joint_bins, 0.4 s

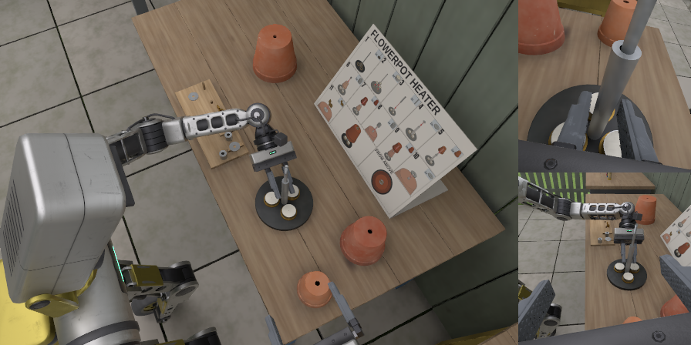R joints 40 52 2 108 -55 90 -50, 382 -213 344, 8 93 -35, 97 1 25, 110. L joints 43 30 -35 73 -77 81 -75, 505 94 77, -6 -87 -48, -100 8 -1, 28. Torso joints 395. Base. Camera 290 -289 1079, 16 41 -90, 91 -42 -3

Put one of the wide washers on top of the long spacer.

128 128 128 128 128 128 128 255 122 164 140 151 139 140 138 82 128 128 128 128
